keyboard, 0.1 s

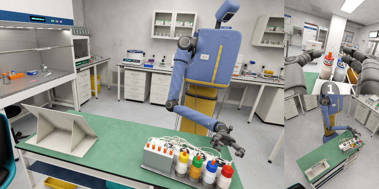R 476 532 605, -37 -17 -92, -91 -15 39, 59, tips 0 -40 167, 15 41 172, -15 41 172. Base. Camera 718, 2 38 92, 100 -6 0

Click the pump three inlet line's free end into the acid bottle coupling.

> d2 r14 w14 i2 l1 z9 index 0 4 3 middle 0 4 3
